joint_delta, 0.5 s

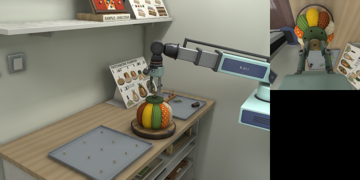R joints -32 101 77 77 0 -101 -58, 563 318 224, 0 0 -100, 100 0 0, 34. Torso joints 666. Base. Camera -81 1462 661, 53 -79 -32, -82 -56 2

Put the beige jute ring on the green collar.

R500489499499500511500466 B500500500
